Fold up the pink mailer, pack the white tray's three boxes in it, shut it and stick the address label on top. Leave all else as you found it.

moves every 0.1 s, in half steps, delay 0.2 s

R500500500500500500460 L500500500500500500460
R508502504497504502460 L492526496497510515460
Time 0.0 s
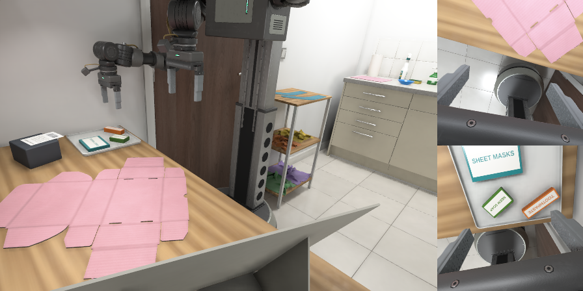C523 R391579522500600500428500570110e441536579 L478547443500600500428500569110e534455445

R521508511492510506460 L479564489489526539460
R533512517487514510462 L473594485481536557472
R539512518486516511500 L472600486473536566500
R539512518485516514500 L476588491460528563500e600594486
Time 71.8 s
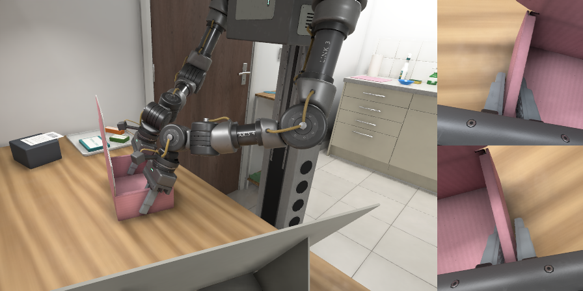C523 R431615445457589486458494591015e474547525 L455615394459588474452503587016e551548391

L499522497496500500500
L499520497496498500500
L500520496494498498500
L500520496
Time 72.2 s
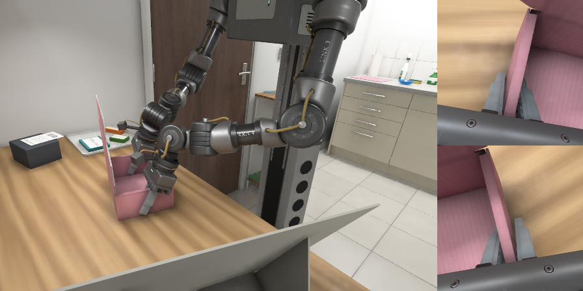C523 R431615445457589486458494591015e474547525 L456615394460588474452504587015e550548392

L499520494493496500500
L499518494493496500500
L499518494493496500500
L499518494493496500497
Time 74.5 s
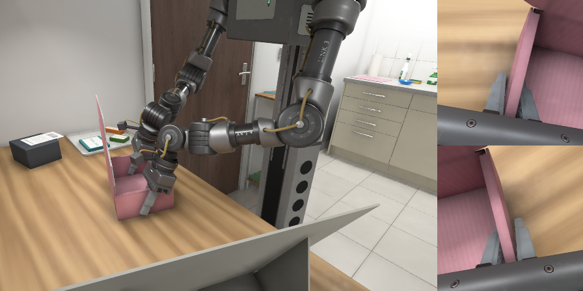C523 R430615445457589486458494591015e474547525 L456615393462589474451505587013e550549392

hold
L499514497491496499500
L502524497488496497500
L502528497
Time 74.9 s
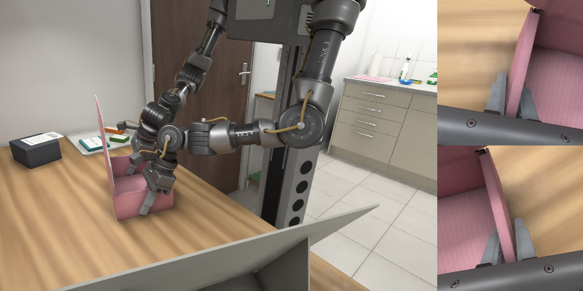C523 R430615445457589486458494591015e474547525 L456615393462589474451505587012e550549392

L502532497
L502534497489494498500
hold
hold
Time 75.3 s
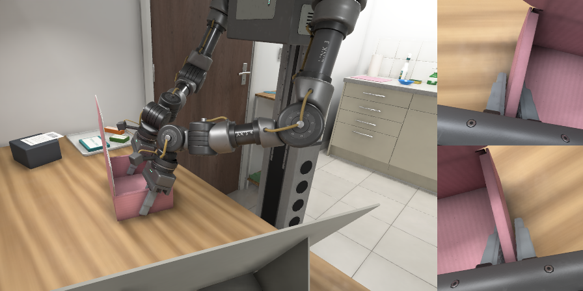C523 R430615445457589486458494591015e474547525 L456615393462589473452506587013e550548392

L499518494493496500510
L495506497496498502506
R498504499 L494498498500502504500
L491492499503504507500
L494494498503504507500
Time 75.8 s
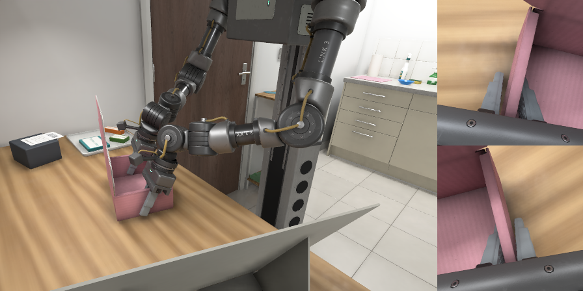C523 R430615445457589486458494591014e474547525 L456615393462589474452505588023e550549392

hold
hold
hold
hold
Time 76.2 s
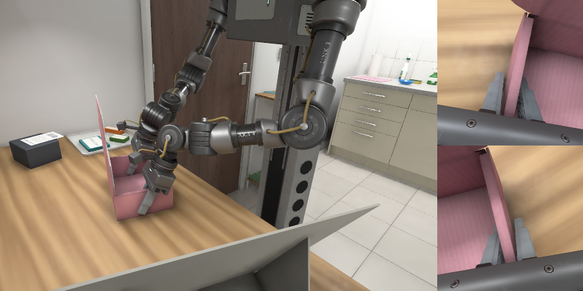C523 R430615445457589486458494591014e474547525 L455614393459588477454502589019e552549392

hold
hold
R493500493493496500493 L500504500500500500490
R489496488487492499500 L500506500
R490498489488492500494
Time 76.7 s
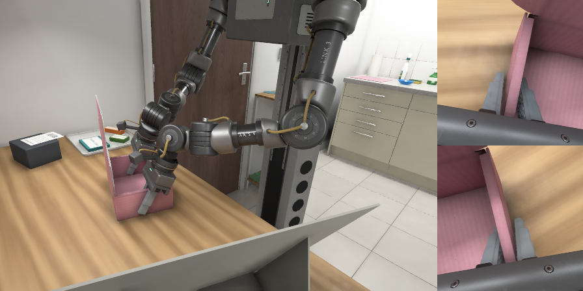C523 R430615445457589485457495590014e474547525 L455614393459588476454502589018e552549392

R493498496 L498504503500500500497
R486500503 L490504508500498500500
R473500509499498502500 L480504516
R457500520499496502497 L466504528498496499500
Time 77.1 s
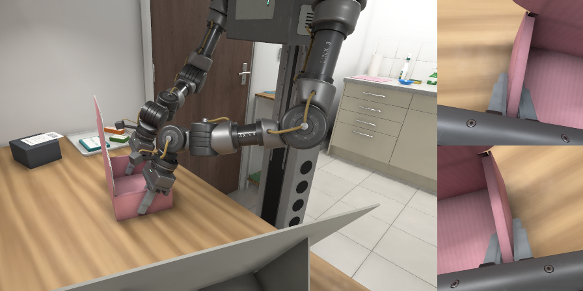C523 R429615444459589479454500589010e475547527 L454614393458588476453502588009e551549392

R444500528499496502500 L455504537498494499500
R436500533500496500500 L449506543498494499500
R435500532500494500500 L449506543498494499500
R436500533 L449506543498494499500
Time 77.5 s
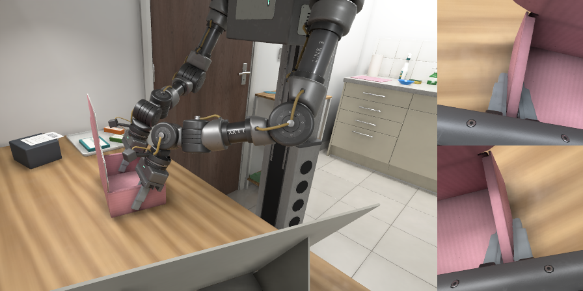C523 R421615448459588477451500587009e473547529 L448614398459588475450502587009e546548395

R439500532500496500500 L451506540
R448500526499496502500 L458506535498496499500
R459500519499498502513 L468506527498496499513
R476500511 L482506517
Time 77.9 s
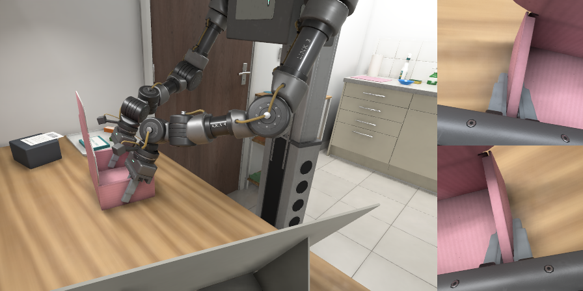C523 R409615455461589475447500585009e468545532 L438614406460588473447502585009e532546403

L493506507
R500500500502502501500
hold
R501500498
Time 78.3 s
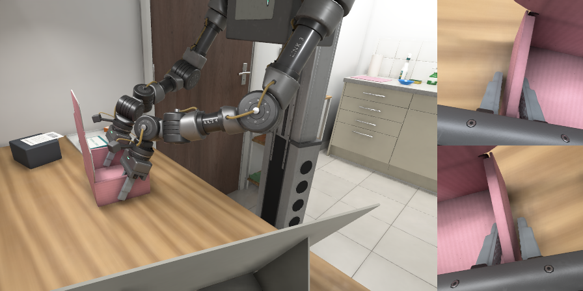C523 R406615456460588475447500585022e467544533 L435615408461588473446502584022e529545405

hold
hold
hold
hold
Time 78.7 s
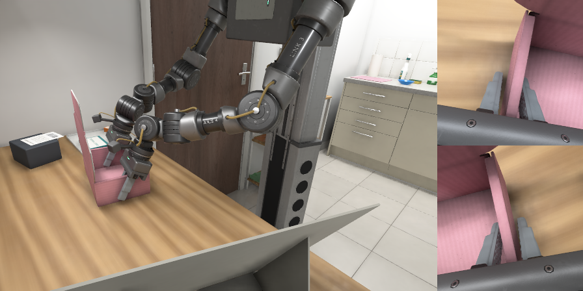C523 R406615456460588475447500585022e467544533 L435615408461588473446502584022e529545406

R502498501
hold
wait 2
R502462504500498500508 L504466505500498500508
R506422506500496500513 L509426508500498500513
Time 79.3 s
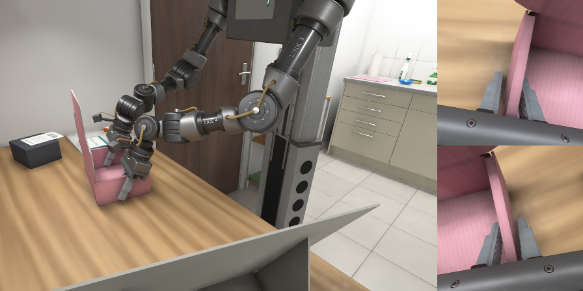C523 R406614456460588475447500585022e467544533 L435615408461588473446502584022e529545406

R511390509e509506527 L515392514
R515394514500502500540e517508514 L525388516497502501510
R496422528496524495540e521510501 L551386509484516499500
R472456544495548490540e516508489 L579386499471534498500
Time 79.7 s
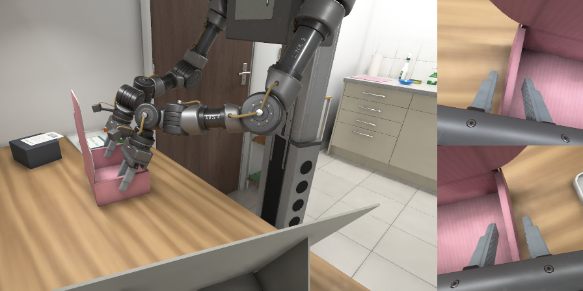C523 R407600457461588475446500584042e469546537 L437601410461588472445502584040e533546401

R454484556494566484532 L602390489466550495500
R452494557494570484500 L607390485468558491500
R453500562495572482500 L597394482472562489500e580490435
R453502565495572482500 L583400477473564490500e594510472
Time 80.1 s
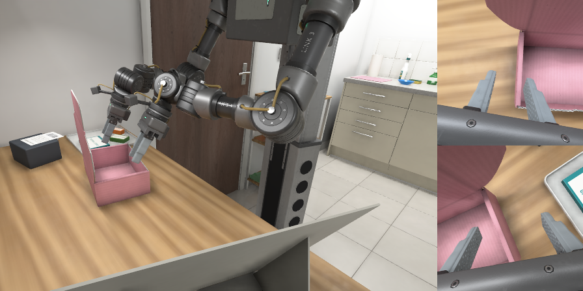C523 R402592466460590484474506596096e472547535 L452580410455583468466517592040e540540380

R453504565496572481500 L557420470479562491500e596526509
R455508564499570480500 L530444460481556493500e582538546
R456508557500568481500 L494474451486546489500e546556603
R460510555502564482500 L465502440488538478500e495558642
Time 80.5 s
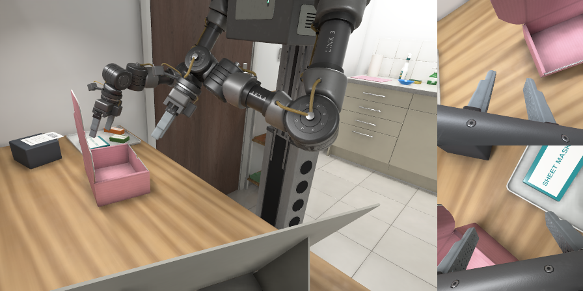C523 R394593478467594497521510597096e469545530 L466563405448582475505533594040e557544379

R463508550502558482500 L439530435496534466500e427540655
R467506548503552485500 L421548435503534459500e375506624
R473504538503544488500 L406564440512534455500
R480502528504536491500 L397570441516532456500
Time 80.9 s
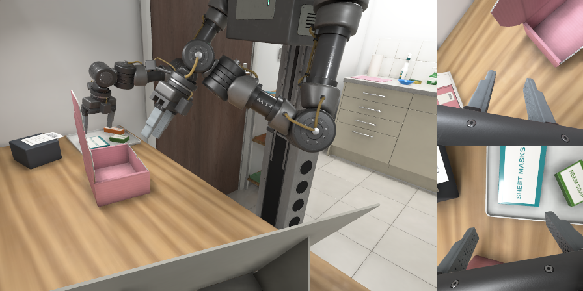C523 R388594487478597508555506584096e463541527 L461562396453586481530536588040e555552401

R489500514502522494500 L402570449519526460500
L413562461518518469500
L445540479512510481500
L475518494505504492500
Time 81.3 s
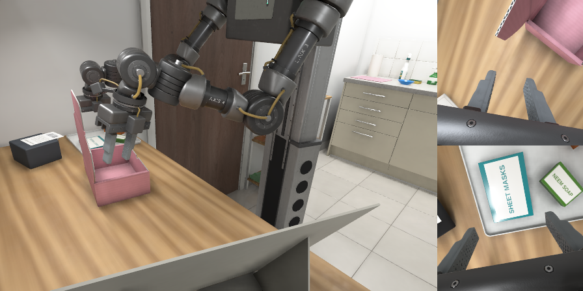C523 R384595493488598513574500567096e458537524 L441576384479598499557513581040e520541411

hold
hold
hold
R478540524500500500504
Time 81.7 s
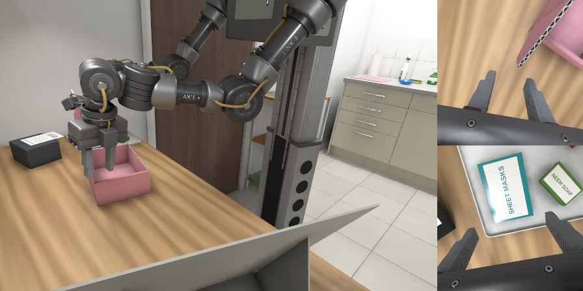C523 R384595493488598513574500567096e458537524 L436580383485599503559506580040e515538410

R458578547
R454600556
R465590539
R481570519
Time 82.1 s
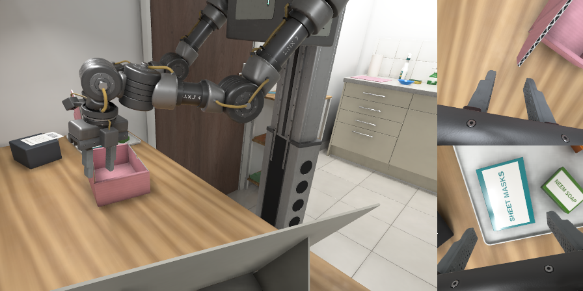C523 R379603498488598513574500567100e453534524 L436580383485599503559506580040e515538410

R493546507500500500482
R500522500
hold
hold
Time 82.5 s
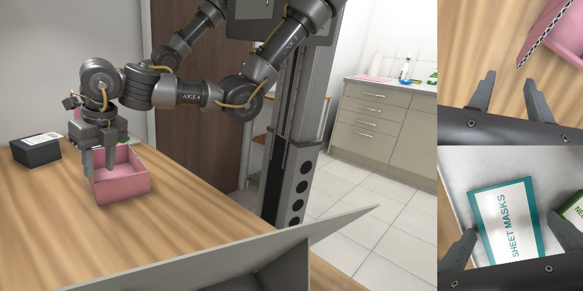C523 R376616502489599513574499567100e447528521 L436580383485599503559506580040e515538410

hold
R500500500
hold
hold
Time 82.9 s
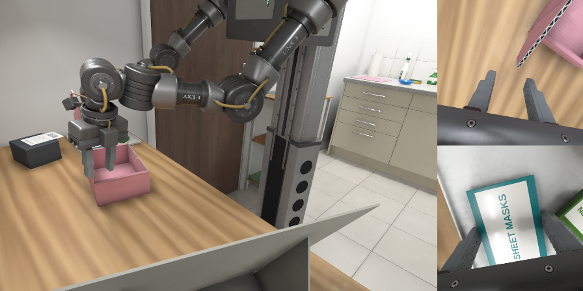C523 R376616502489599513574500567084e447528521 L436580383485599503559506580040e515538410

R502466497500498500496
R508436491500496500500
R524430477501480498500
R541450462502460494500 L502498501
R554462449503442492500
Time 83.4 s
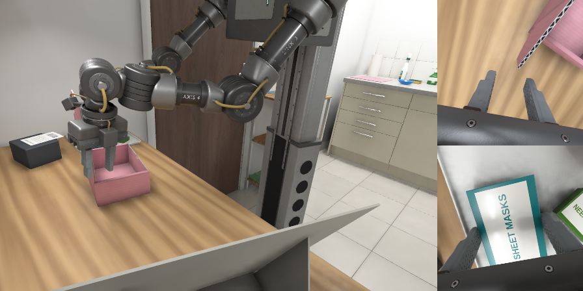C523 R377609501488599513573500568084e453534525 L436580383485599503559506580040e515538410

R561462442503434492500
R570460435503430492500
R579456429503426492500
R587456416502424494500
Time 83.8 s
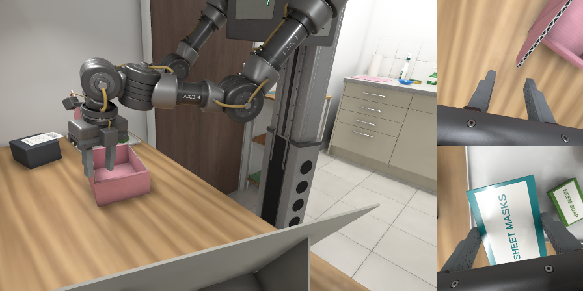C523 R387601491488599510544496590084e461539525 L436580383485599503559506580040e515538410

R590460404500422496500
R589470386499424497500
R584480376496428500500
R576492370492436502500
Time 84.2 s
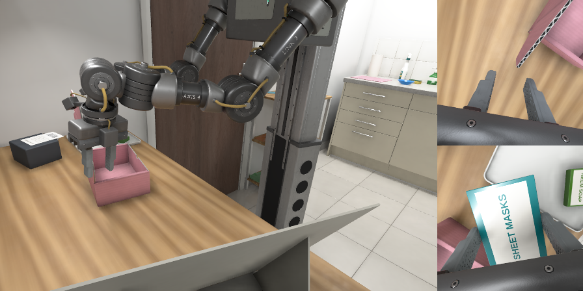C523 R402593475488599505496494600084e470543519 L436580383485599503559506580040e515538410

R565502376491442503500
R553510391492454505500e500486462
R542516413492466505500e492486471
R523512449494482501500
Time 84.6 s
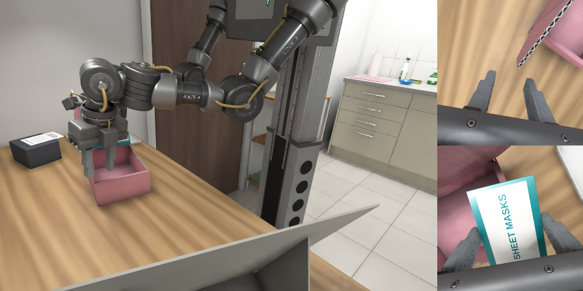C523 R414592454486599497460497591084e473543512 L436580383485599503559506580040e515538410

R510506478496492500500
hold
hold
hold
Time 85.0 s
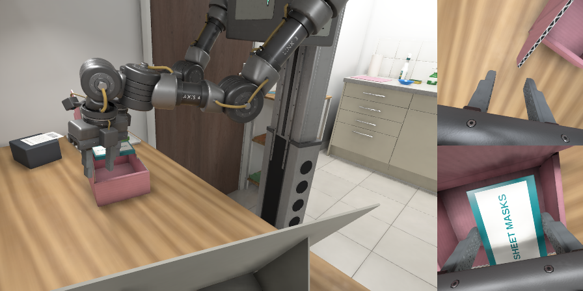C523 R419594442485599491445500584084e472541508 L436580383485599503559506580040e515538410

hold
R494538494500500500490
R489576491
R488604492
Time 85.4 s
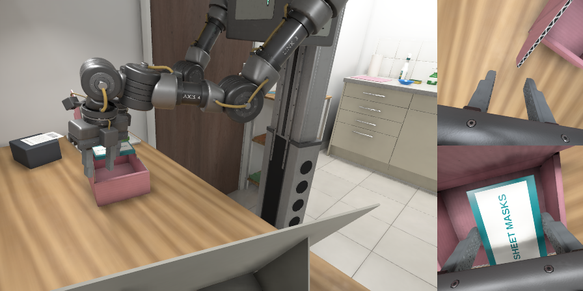C523 R420594442485598491446500584084e472541508 L436580383485599503559506580040e515538410

R491598496
R496576500
R499548502499500502514
R500522500
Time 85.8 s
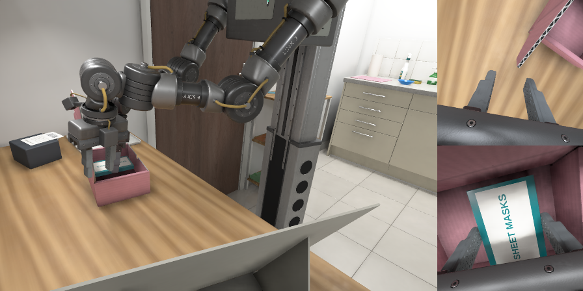C523 R418612441486599491445500584083e466537507 L436580383485599503559506580040e515538410

hold
hold
hold
hold
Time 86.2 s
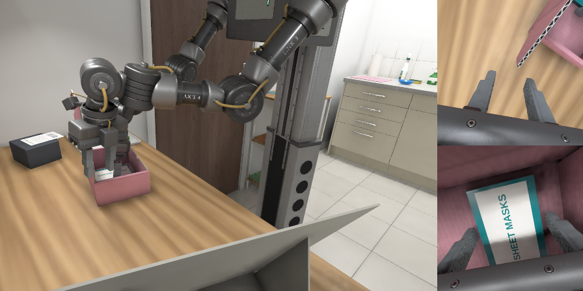C523 R418616441485598491446500584097e466537506 L436580383485599503559506580040e515538410

R503462502
R506422502
R509388504
R512384515501504498471
R501412546502520497500
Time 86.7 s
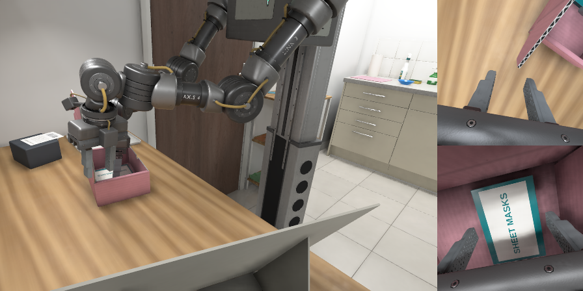C523 R418607441485598490445500584097e469539509 L436580383485599503559506580040e515538410

R488448578503536495500
R478478605503548495500
R475488617505552496500
R473494628505552496500
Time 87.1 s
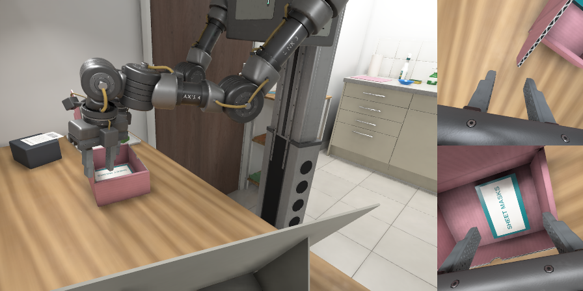C523 R418593450486599493458500591074e476544512 L436580383485599503559506580040e515538410

R475500631504548498500
R477504632501544498500
R479506634503542499500
R479508629502536501500
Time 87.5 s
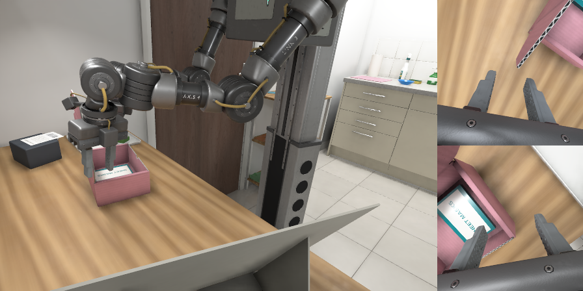C523 R414592474487599499489499599068e481549522 L436580383485599503559506580040e515538410

R481510623502532504500
R483510615500528504500
R485508605501524506500
R490506586498518506500
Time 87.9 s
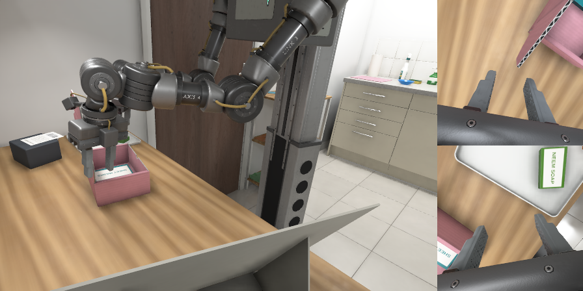C523 R410593497486599503512499599068e485552532 L436580383485599503559506580040e515538410

R492506568501514506500
R493502541
hold
R499500502
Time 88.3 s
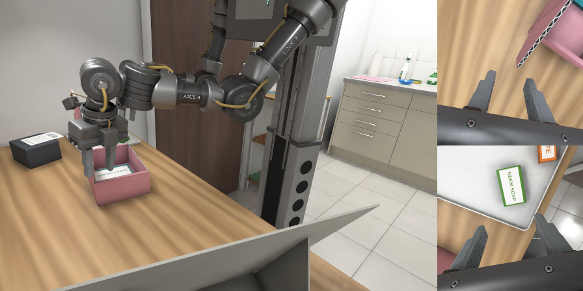C523 R409594512484599504523500597068e488553537 L436580383485599503559506580040e515538410

R501500498500500500500
hold
hold
R471540505
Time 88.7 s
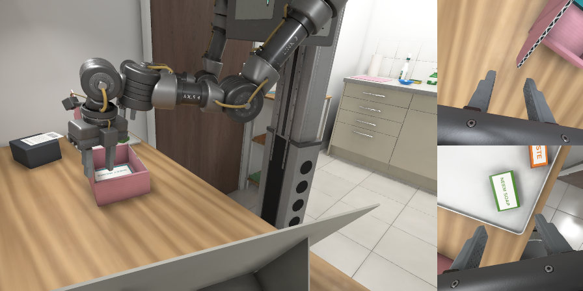C523 R408595514483598505524500597068e489553538 L436580383485599503559506580040e515538410

R444578509500502500500
R436598514
R452590512e443480525
R474570507
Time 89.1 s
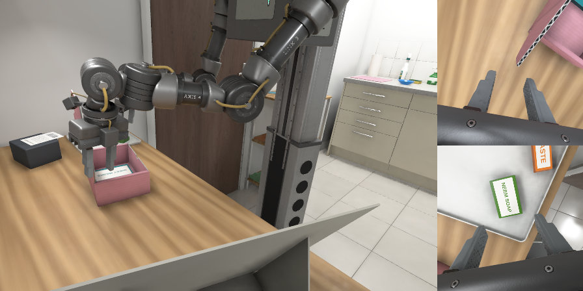C523 R402603515484599505525499597068e481551541 L436580383485599503559506580040e515538410

R489544502499500502475
R498522499
hold
hold
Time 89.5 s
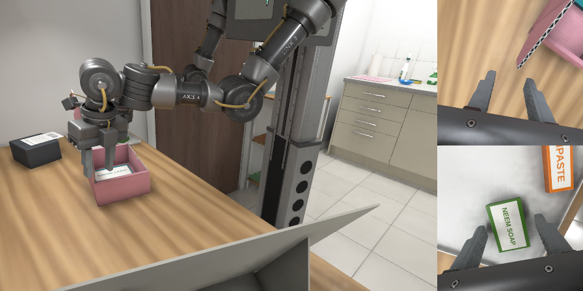C523 R397615517483598505525500597068e476548544 L436580383485599503559506580040e515538410

hold
hold
hold
hold
